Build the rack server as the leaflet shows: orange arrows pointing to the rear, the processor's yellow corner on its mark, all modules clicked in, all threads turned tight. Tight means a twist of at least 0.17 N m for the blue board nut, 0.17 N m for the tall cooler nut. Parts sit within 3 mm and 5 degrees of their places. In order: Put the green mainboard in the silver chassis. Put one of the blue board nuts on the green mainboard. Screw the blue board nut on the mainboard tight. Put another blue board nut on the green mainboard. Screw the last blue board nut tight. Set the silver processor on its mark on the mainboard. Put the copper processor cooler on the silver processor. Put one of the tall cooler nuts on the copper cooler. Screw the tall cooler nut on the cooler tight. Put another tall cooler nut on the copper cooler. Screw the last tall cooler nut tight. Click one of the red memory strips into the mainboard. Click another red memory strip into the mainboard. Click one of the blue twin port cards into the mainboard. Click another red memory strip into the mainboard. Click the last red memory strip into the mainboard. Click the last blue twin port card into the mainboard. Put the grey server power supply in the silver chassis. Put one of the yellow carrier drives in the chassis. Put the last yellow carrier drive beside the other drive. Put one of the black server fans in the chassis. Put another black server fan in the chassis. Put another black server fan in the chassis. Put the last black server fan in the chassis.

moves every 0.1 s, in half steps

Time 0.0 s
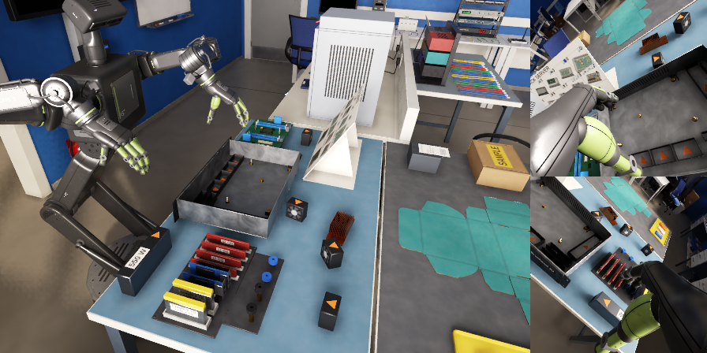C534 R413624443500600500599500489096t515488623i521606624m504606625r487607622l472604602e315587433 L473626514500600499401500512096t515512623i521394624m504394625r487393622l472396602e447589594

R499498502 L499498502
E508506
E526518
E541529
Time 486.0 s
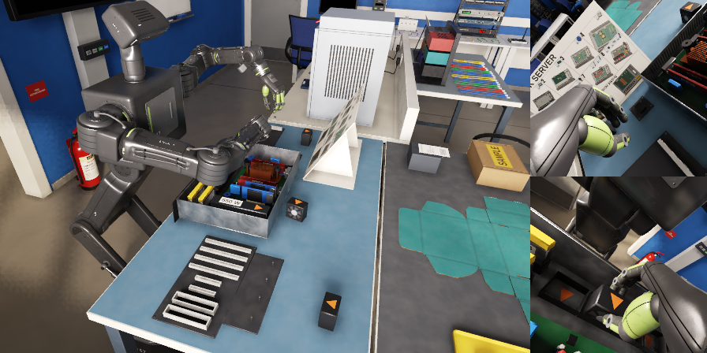C534 R467674521486599505406485530031t518523624i528569625m511570625r490543556l479542551e469627447 L512641582502600500416502554013t515467625i524439625m507439625r490460566l478461560e434609641

R496500495
hold
R496498495
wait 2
R497496497
hold
R497494497
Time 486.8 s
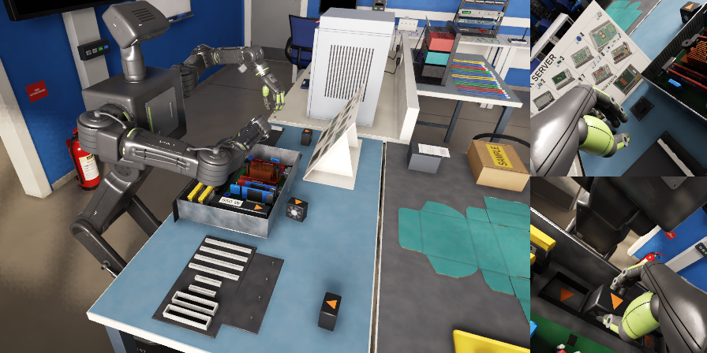C534 R467674521485599505406485529031t518523624i528569625m511570625r490543556l479542551e469627447 L512641582502600500416502554013t515467625i524439625m507439625r490460566l478461560e434609641

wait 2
Rt502532489i495485496m496485495
R496496495t499500500i500499500m500499500
Rt500498500i501502500m501502500
Rt501496500i501504500m502504500
Rt500491499i500510499m500510499r500499502l500499501
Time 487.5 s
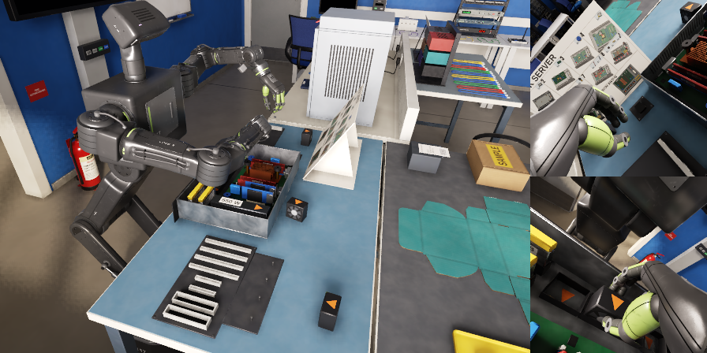C534 R467673520485599505406484529038t518519624i528573625m511573625r490543556l478542551e469627447 L512641582502600500416502554013t515467625i524439625m507439625r490460566l478461560e434609641

R497498499500498500500t499492500i498510500m498510500r500497503l500498505
Rt498496500i497504500m497510500r500498506l500499504
Rt498501500i497499500m497510500r500499504l501498504
Ri498497500m496510500l501499504
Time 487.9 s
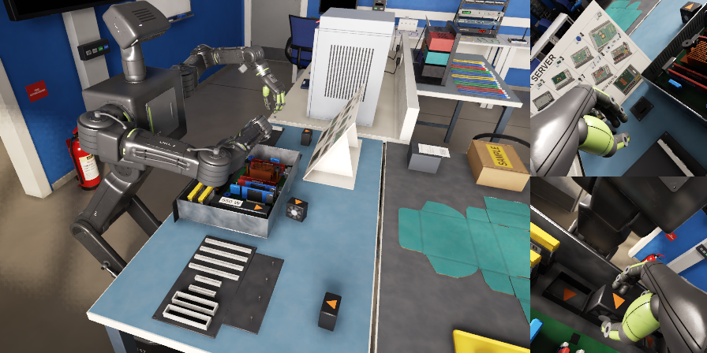C534 R467673520485599504405484528048t516514624i525579625m508577624r490540561l479539556e469627447 L513641582501600500416501554013t515467625i524439625m507439625r490460566l478461560e433609641

R495500504t499502500m496510501r500500502l501499504
R495498504m495510501r500500502
R492490502m496510501r500500502
R496478499500502500500t500501500m497510501r500500502l500500501
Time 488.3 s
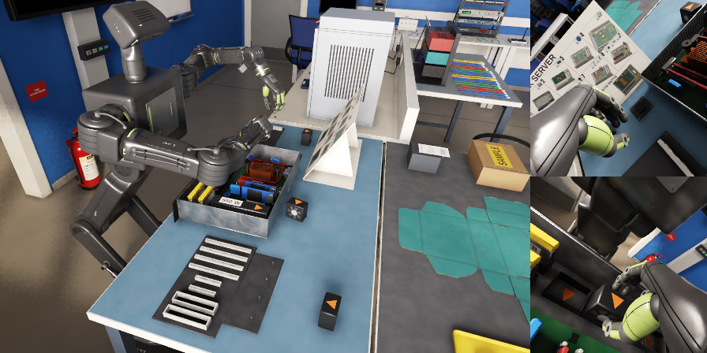C534 R467672520485599504405484528048t515515624i524578625m504579624r490540564l479539559e469627447 L513641582502600500416501554013t515467625i524439625m507439625r490460566l478461560e433609641

R500466492500506500500m498510501r500500502
R508462472499518498500m498507501e499476463
R523466447500532500500m503493500r500500501e489480430
R538474426500544500500m504490500e478484410
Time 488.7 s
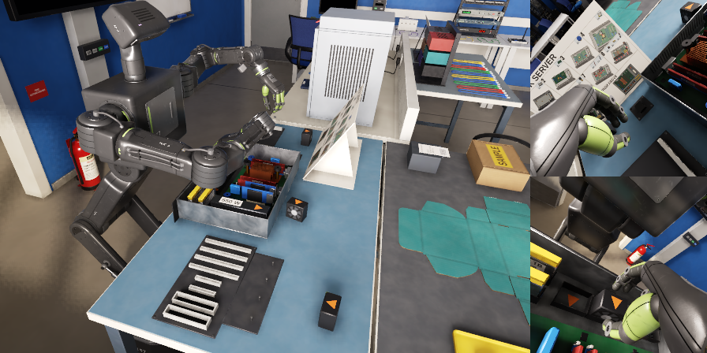C534 R471665513486599507412484544050t515516624i524578625m504584626r490540565l479539560e468623438 L512641582502600500416502554013t515467625i524439625m507439625r490460566l478461560e433609641

R546480410502554499500
R548486404503560501500
R547490402501562502500
R549490403500562500500e439490406
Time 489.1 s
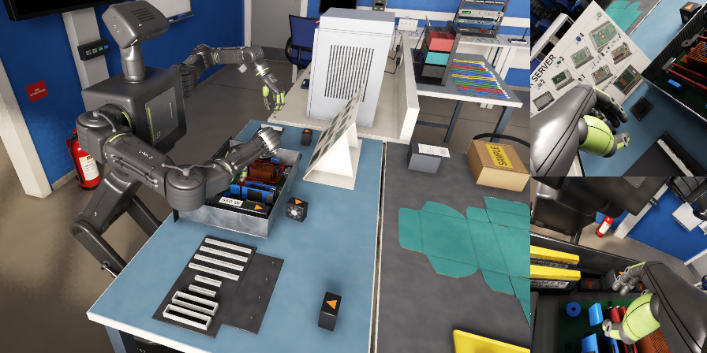C534 R482663492490599513441483579047t515516624i524578625m506578626r490540565l479539560e458622415 L512641582502600500416502554013t515467625i524439625m507439625r490460566l478461560e433608641

R549492403502562499500
R549494401500560500500
R549498401500560500500
R548498404502562499500
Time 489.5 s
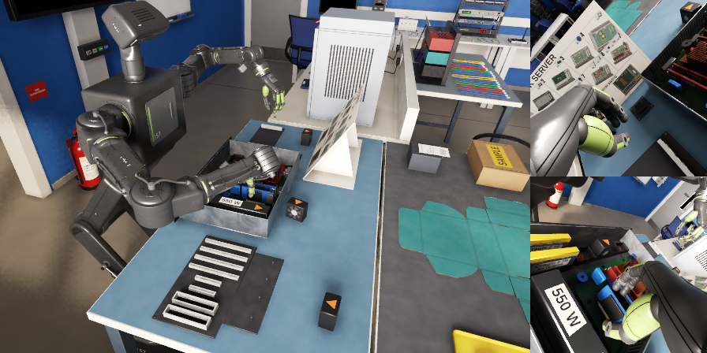C534 R494662471497598517482482597047t515516624i524578625m506578626r490540565l479539560e444621398 L512641582502600500416502554013t515467625i524439625m507439625r490460566l478461560e433609641

R547498402502562499500e438486450
R547498402500560500500e446486460
R549498403499562498500e450490467
R548502405499562498500
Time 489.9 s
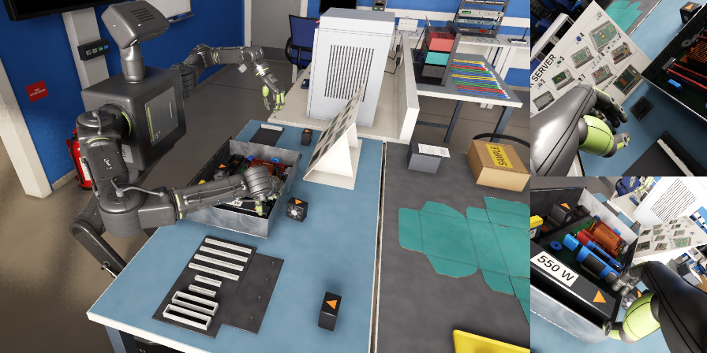C534 R505662450505598518529482594047t515516624i524578625m506578626r490540565l479539560e432619389 L512641582502600500416502554013t515467625i524439625m507439625r490460566l478461560e433608641

R548502404499560498500
R548504404500560500500
R548504404500562500500
R548504405499562498500e480486489
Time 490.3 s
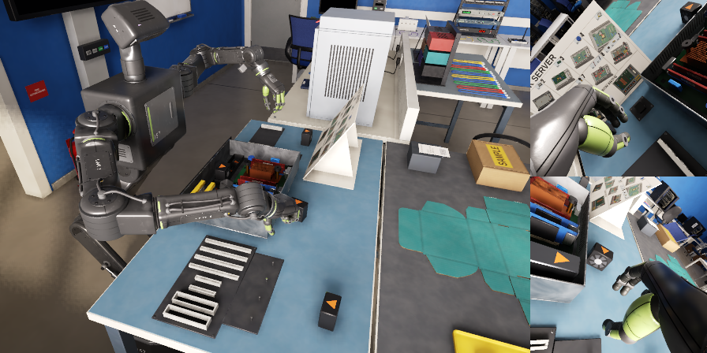C534 R517663429512598514568481571047t515516624i524578625m506578626r490540565l479539560e425618385 L512641582502600500416501554013t515467625i524439625m507439625r490460566l478461560e433608641

R548504405499562498500e485480492
R546504406499560498500
R548504404499560498500
R546504404497560499500
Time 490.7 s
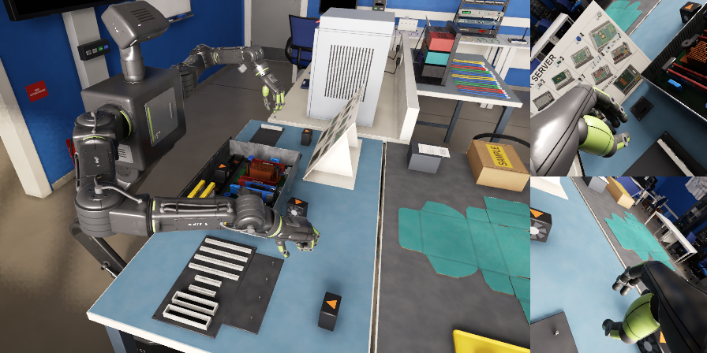C534 R528664408518598507592481533047t515516624i524578625m506578626r490540565l479539560e423615384 L512641582502600500416502554013t515467625i524439625m507439625r490460566l478461560e433609641

R546504404497562499500
R546504406497562499500
R546504406497560499500
R544504411497556499500
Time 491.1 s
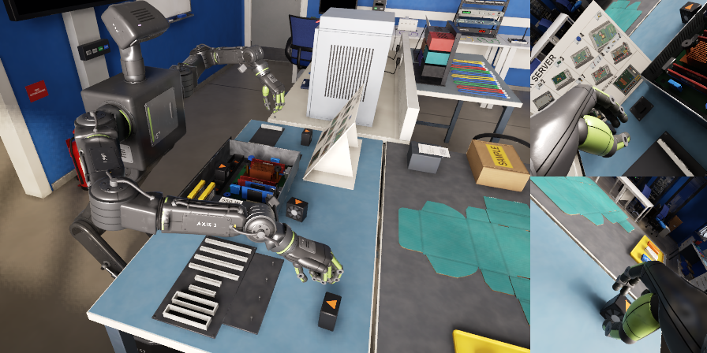C534 R538666386519598498598481490047t515516624i524578625m506578626r490540565l479539560e429613387 L512641582502600500416502554013t515467625i524439625m507439625r490460566l478461560e433608641

R538506421498550501500e549494529
R528508441498540501500
R516508464496524501500
R507508483496512501500
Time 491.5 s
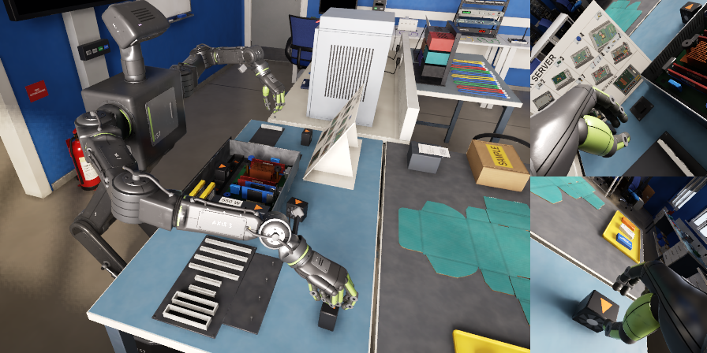C534 R544668375517598493592481466047t515516624i524578625m506578626r490540565l479539560e437612392 L512641582502600500416502554013t515467625i524439625m507439625r490460566l478461560e433608641

hold
R498500501
hold
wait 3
R499498503
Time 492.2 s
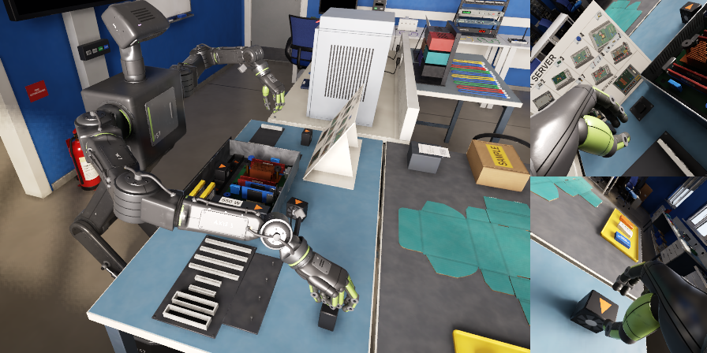C534 R544668374517598492592481465047t515516624i524578625m506578626r490540565l479539560e438613393 L512641582502600500416502554013t515467625i524439625m507439625r490460566l478461560e433608641

hold
hold
hold
R498502501t500497500i500503500m500502499
R499506503502500499500m500502499
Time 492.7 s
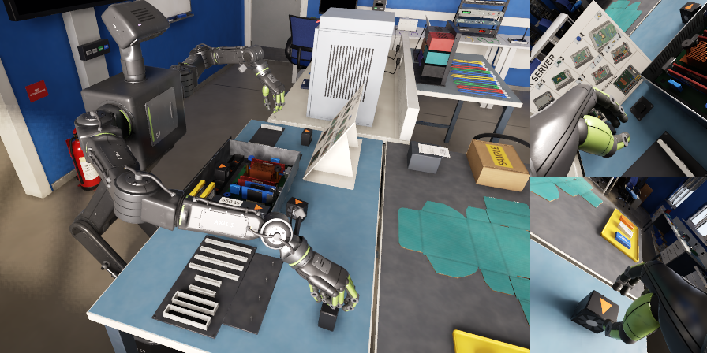C534 R544669375517598492592481465047t515516624i524578625m506578625r490540565l479539560e438613393 L512641582502600500416502554013t515467625i524439625m507439625r490460566l478461560e433608641

R499512504m500502500
R499516504501498497500
R501520504
R499520504500498500500
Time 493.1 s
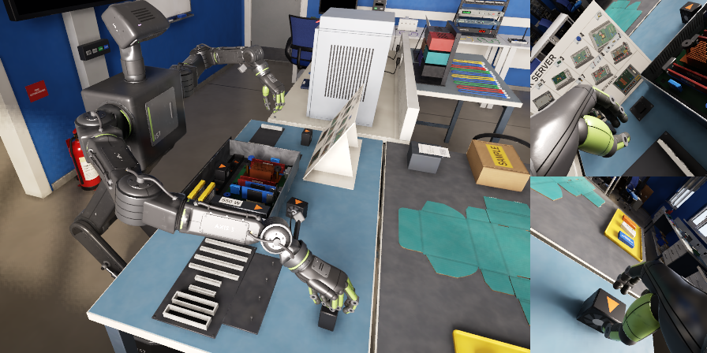C534 R545673376518598493592480466052t515514624i524580625m506580625r490540565l479539560e439615393 L512641582502600500416502554013t515467625i524439625m507439625r490460566l478461560e433608641

R499514504500498500500
R499506503
R498502501
hold
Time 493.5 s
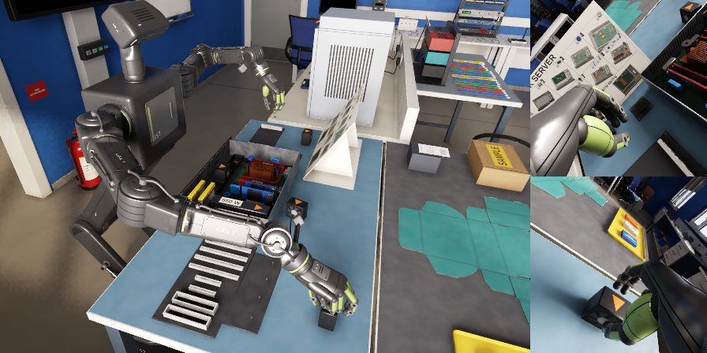C534 R545675376518598493592480467052t515514624i524580625m506580625r490540565l479539560e439616394 L512641582502600500416502554013t515467625i524439625m507439625r490460566l478461560e433608641

hold
R498498501
Rt500505500i500495500m500495500
hold
Rt500505500i500495500m500495500
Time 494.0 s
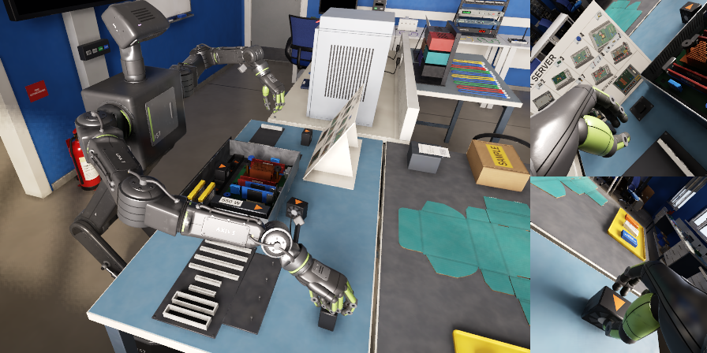C534 R545675377518598493592481467044t515517624i524576625m506576625r490540565l479539560e439616394 L512641582502600500416502554013t515467625i524439625m507439625r490460566l478461560e433608641

Rt500504500i500495500m500495500
Rt500503500i500495500m500495500
Rt500503500i500495500m500495500
Rt500498500i500495500m500495500
Rt500501500i499499500m500499500
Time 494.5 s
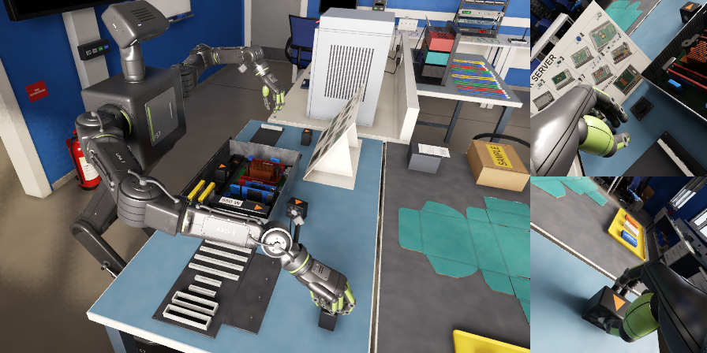C534 R545675377518598493592480467037t515519624i524571625m506571626r490540565l479539560e439616394 L512641582502600500416502554013t515467625i524439625m507439625r490460566l478461560e433608641

Rt500509499i499497500m500497499r500500499l500501499
Rt501517497i499496499m500495498r500500497l501500497
Rt501518496i499494498m500493497
Rt501518496i499491498m500491497r500500497l501500497
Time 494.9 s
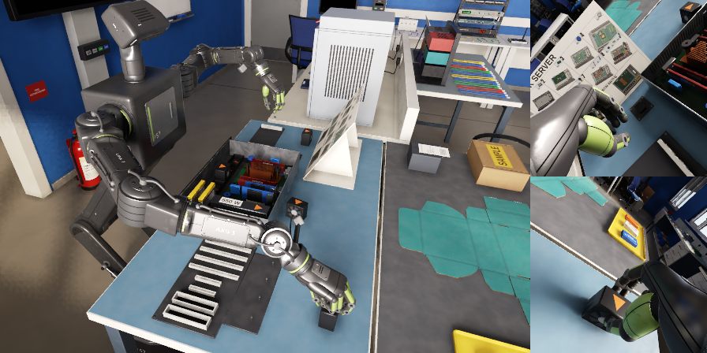C534 R545675377518598493592481467034t515522624i524571625m506570625r491540563l479539557e439616394 L512641582502600500416502554013t515467625i524439625m507439625r490460566l478461560e433608641

Rr500500497l501500497
hold
Rr499500497l500500498
Rm499491497r499500497l500500498
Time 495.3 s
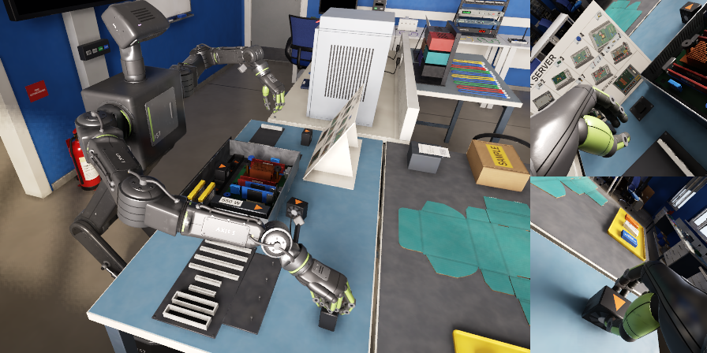C534 R545675377518598493592481467034t515522624i524570625m507570625r490540560l479539554e439616394 L512641582502600500416502554013t515467625i524439625m507439625r490460566l478461560e433608641

hold
R498492501r500501498l500501498
R496486501502498499500
R492472509502492499500
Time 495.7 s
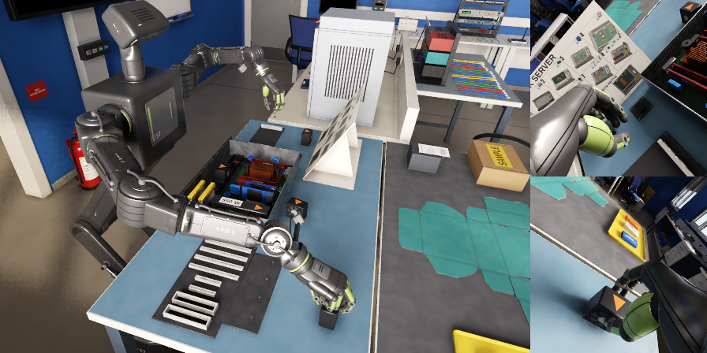C534 R545674377518598494593481468034t515521624i524570625m506570625r490541557l479540552e439616393 L512641582502600500416501554013t515467625i524439625m507439625r490460566l478461560e433608641

R483462520499486498500
R470456539499472498500r500501499l500501499
R459456557501458497500
R450460570501448497500e447488470
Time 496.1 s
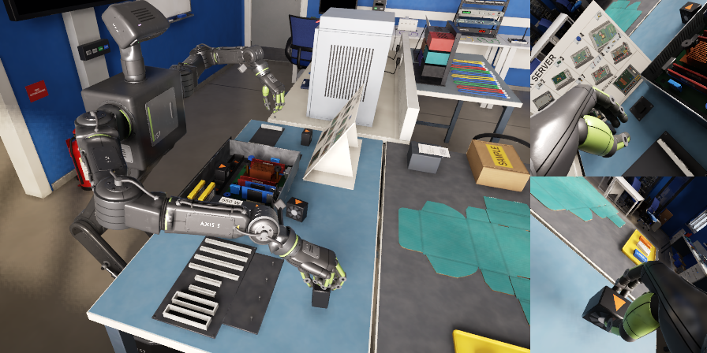C534 R538665387521598499597479491034t515521624i524570625m506570625r490541556l478541551e431613388 L512641582502600500416502554013t515467625i524439625m507439625r490460566l478461560e433608641

R445466580502440499500r499502499l500501500e451492476
R443468585504436499500
R443468587504436499500
R443468587504436499500
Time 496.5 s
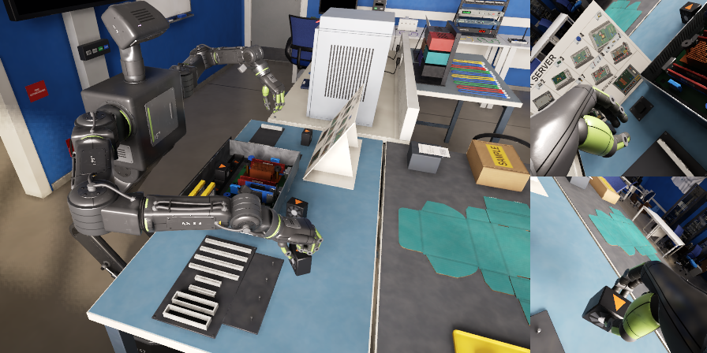C534 R526658405520598509591478536034t515521624i524570625m506570625r490543556l478542551e421613383 L512641582502600500416502554013t515467625i524439625m507439625r490460566l478461560e433609641

R443468587504436499500
R443468587504436499500
R443468587504436499500
R443472587504436501500e514502506
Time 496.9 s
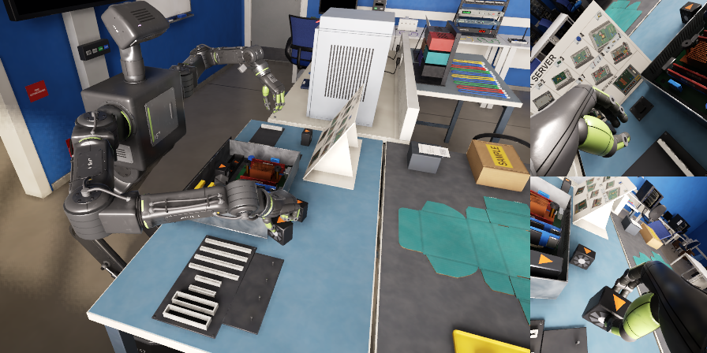C534 R514652424515597519564476573034t515521624i524570625m506570625r490543556l478542551e420615383 L512641582502600500416502554013t515467625i524439625m507439625r490460566l478461560e433609641

R443474587504436501500e524500509
R444476589504434501500e531502513
R442484591504434501500e539506517
R443488593503434501500e544506522
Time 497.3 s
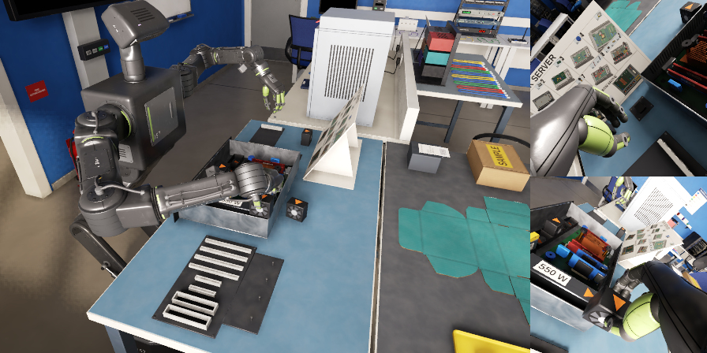C534 R501648444504597526523474594034t515521624i523570625m506570625r490543556l478542551e426615385 L512641582502600500416501554013t515467625i524439625m507439625r490460566l478461560e433608641

R442494591503434503500e553506528
R442496591503434503500e556508533
R442498591503436503500e560504538
R441498592503434501500
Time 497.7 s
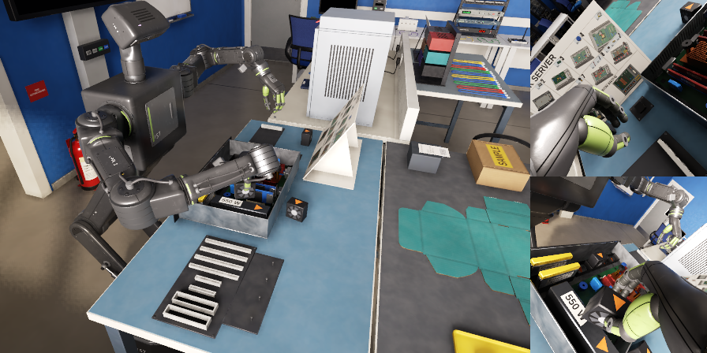C534 R488648464489596525476473593034t515521624i523570625m506570625r490543556l478542551e437616392 L512641582502600500416501554013t515467625i524439625m507439625r490460566l478461560e433609641

R440500590503434501500
R442500591501436504500
R442502591501436504500
R442502591501436502500e570504585
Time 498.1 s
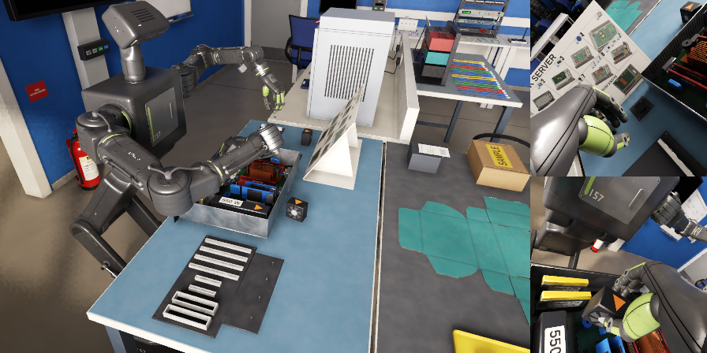C534 R476648483477596517435472570034t515521624i523570625m506570625r490543556l478542551e452619406 L512641582502600500416501554013t515467625i524439625m507439625r490460566l478461560e433609641

R442502589501436502500e566498592
R445504586501440502500e557502595
R451510578501448504500e550506600
R464514559501462504500
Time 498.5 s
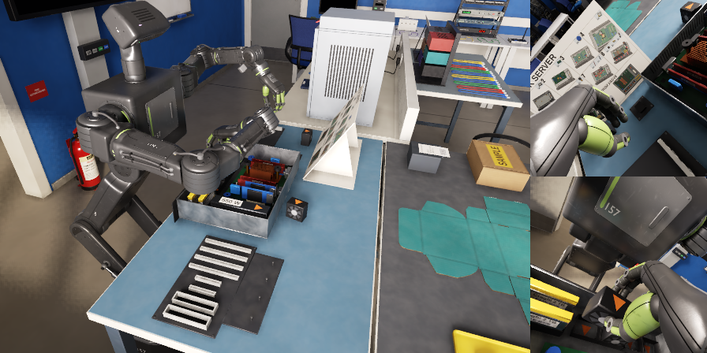C534 R465650501470595506412470537034t515521624i523570625m506570625r490543556l478542551e465619427 L512641582502600500416502554013t515467625i524439625m507439625r490460566l478461560e433609641

R476520539503476501500
R486530517502488499500
R493540504
R497548499500500500500
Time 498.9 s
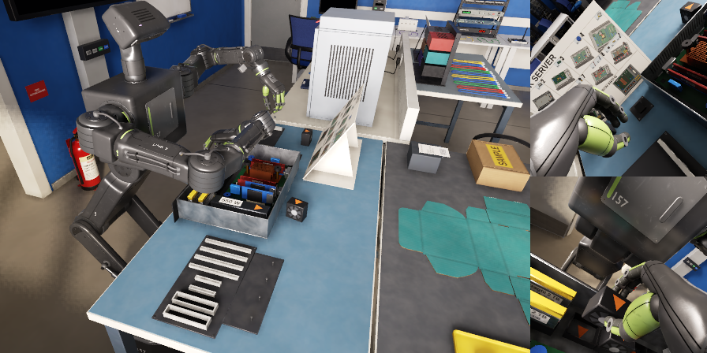C534 R462658505469595504409469529034t515521624i523570625m506570625r490543556l478542551e467623434 L512641582502600500416502554013t515467625i524439625m507439625r490460566l478461560e434609641

R499552498
R497542499e497518505
R497526499e499506503
R497510499
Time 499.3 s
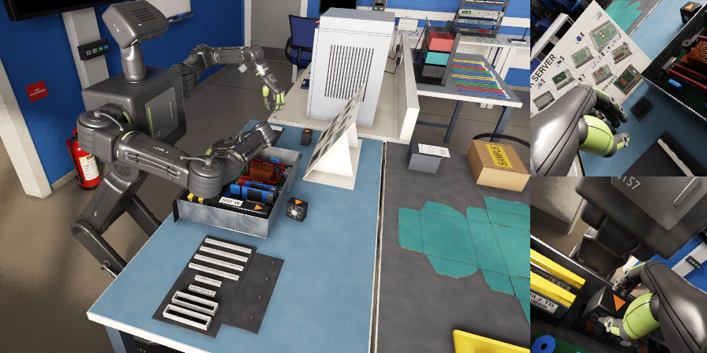C534 R462666505469595504409469529034t515521624i523570625m506570625r490543556l478542551e466628434 L512641582502600500416502554013t515467625i524439625m507439625r490460566l478461560e433608641

hold
hold
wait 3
R497496497
hold
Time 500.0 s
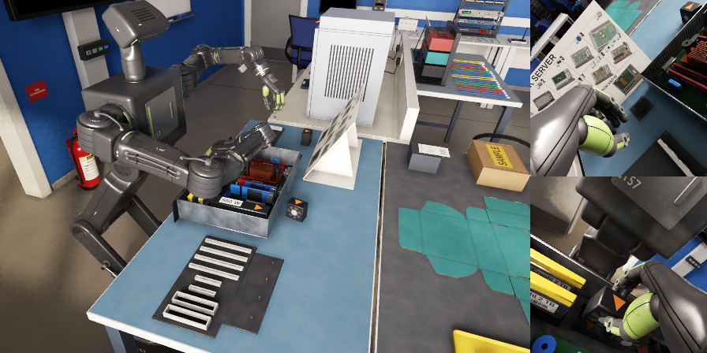C534 R462666505469595504409469529034t515521624i523570625m506570625r490543556l478542551e466628434 L512641582502600500416502554013t515467625i524439625m507439625r490460566l478461560e433608641

hold
hold
R496500499497498497500
R493504498492496494500
R493506498492496494500
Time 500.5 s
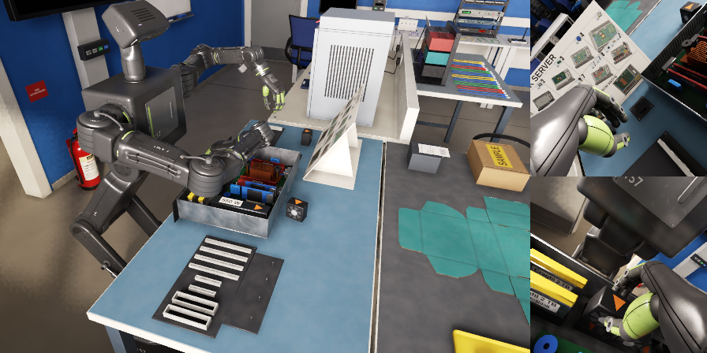C534 R462667504471596500408473529034t515521624i523570625m506570625r490543556l478542551e467627435 L512641582502600500416502554013t515467625i524439625m507439625r490460566l478461560e433608641

R496508499494498495500t500517496i500491498m500492498
R497506499497500497500
R497504499
R503500501
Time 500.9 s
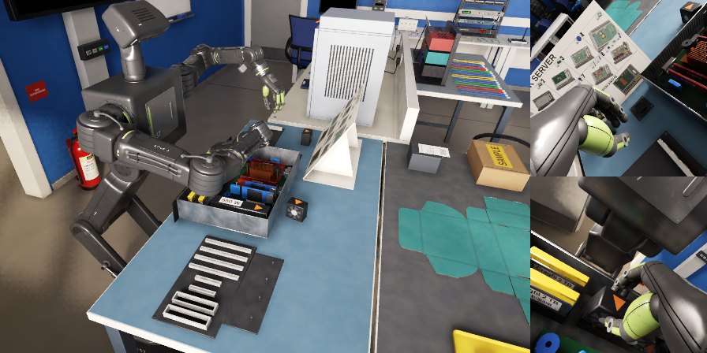C534 R462669504473596498408475529033t514521624i525570625m506570625r490543556l478542551e467627435 L512641582502600500416502554013t515467625i524439625m507439625r490460566l478461560e433608641

R505498503
R505498503499500498500
R503500503499500496500t503517496
R499502503500500494500
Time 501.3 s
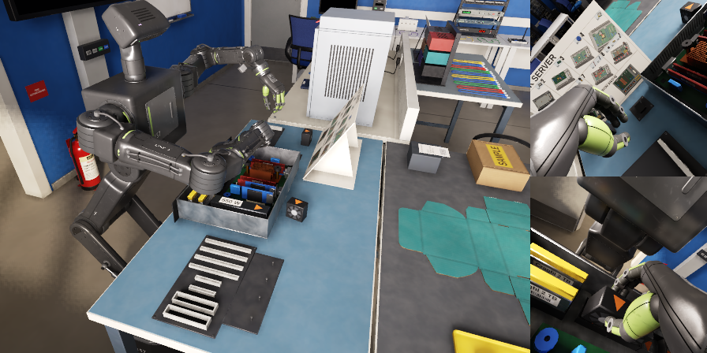C534 R463669505474597497407476529033t515522624i525570625m506570625r490543556l478542551e467627437 L512641582502600500416502554013t515467625i524439625m507439625r490460566l478461560e433608641

R494502500499500490500
R493502498499500490500
R493504498501500489500
R492506496503500491500
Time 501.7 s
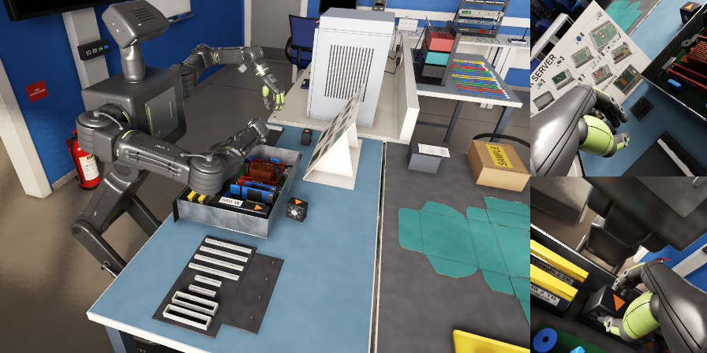C534 R462670505481598497406483529033t516521624i525570625m506570625r490543556l478542551e467626435 L512641582502600500416502554013t515467625i524439625m507439625r490460566l478461560e433608641

R491508492506500492500
R491506492508500493500
R494502494507500496500
hold
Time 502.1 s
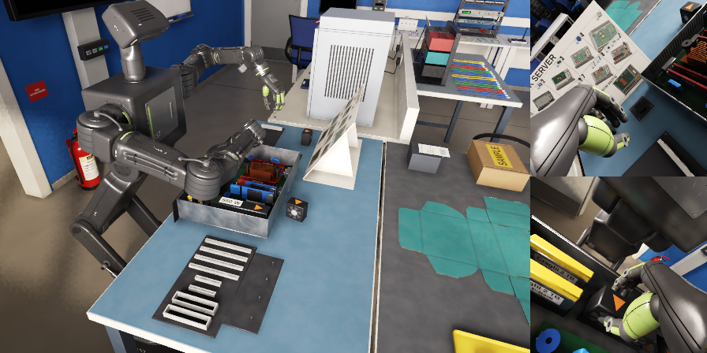C534 R461672504485599502405485528033t516521624i525570625m506570625r490543556l478542551e466627432 L512641582502600500416502554013t515467625i524439625m507439625r490460566l478461560e433608641

hold
R497498499
hold
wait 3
R497500497
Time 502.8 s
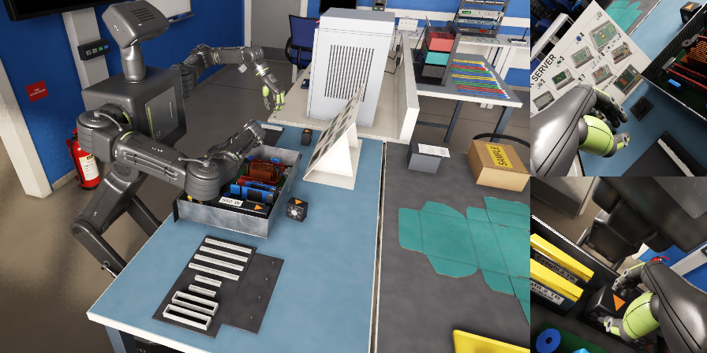C534 R461672504485599502405485528033t516521624i525570625m506570625r490543556l478542551e465628431 L512641582502600500416502554013t515467625i524439625m507439625r490460566l478461560e433608641

hold
R497498499
hold
hold
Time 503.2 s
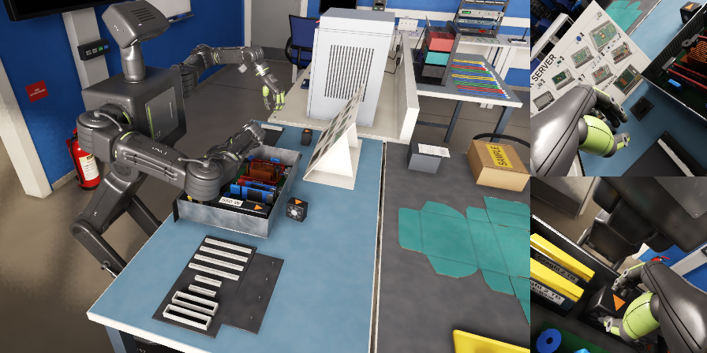C534 R461672504485599502405485528033t516521624i525570625m506570625r490543556l478542551e465628431 L512641582502600500416502554013t515467625i524439625m507439625r490460566l478461560e433608641

R497500499t502532490i498484496m499485495r500500501
R497506497t505548477i496475491m499476490l501499501
R497512497t507555470i496471488m499472487
R497514499t508556468i496470487m498471486
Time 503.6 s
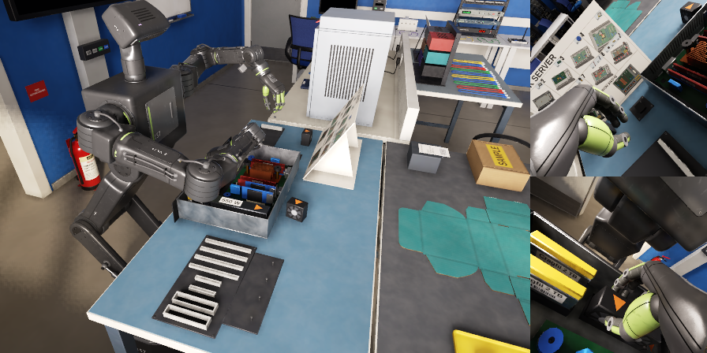C534 R461674504485599502405485528031t515522624i526568625m501568625r490543557l478541552e465629431 L512641582502600500416502554013t515467625i524439625m507439625r490460566l478461560e433608641

R497514499r500500499l500501499
R496518499i495470488
R496524499e502504506
R495528497e499510503
